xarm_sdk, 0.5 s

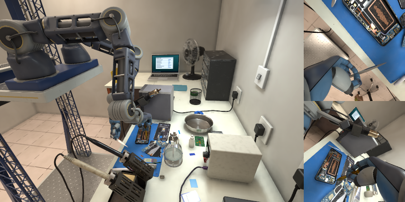R 646 -101 95, 8 12 -99, 31 94 14, 0, tips 20 37 102, 21 48 106, 5 40 103, -9 32 50. L 484 -117 24, 15 -94 -32, 10 -30 95, 0, tips 15 -31 90, 17 -43 92, 6 -37 58, -8 -34 51. Camera 813 -630 516, -21 87 -45, 98 20 -6
right.set_servo_cartesian([646.3, -101.1, 95.0, 172.1, 2.1, 161.3])
right.set_gripper_position(0)
right.move_thumb(19.6, 36.8, 101.9)
right.move_index(21.2, 48.4, 105.8)
right.move_middle(4.6, 39.7, 102.6)
right.move_ring(-8.5, 32.1, 49.6)
left.set_servo_cartesian([484.3, -117.0, 23.6, 108.4, 2.9, 10.0])
left.set_gripper_position(0)
left.move_thumb(15.0, -31.0, 90.3)
left.move_index(16.6, -42.5, 91.8)
left.move_middle(5.6, -36.7, 57.7)
left.move_ring(-8.5, -34.2, 50.9)

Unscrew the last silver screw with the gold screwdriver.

right.set_servo_cartesian([646.1, -102.0, 97.5, 172.6, 2.2, 164.5])
right.move_thumb(14.0, 44.0, 98.8)
right.move_index(18.6, 38.9, 102.3)
right.move_middle(4.7, 38.7, 101.7)
right.move_ring(-8.5, 32.0, 49.6)
left.set_servo_cartesian([484.4, -116.7, 23.4, 108.4, 2.8, 10.0])
left.move_thumb(15.3, -33.0, 89.4)
left.move_index(16.2, -40.5, 90.8)
left.move_middle(5.6, -36.6, 58.3)
left.move_ring(-8.5, -34.2, 50.8)
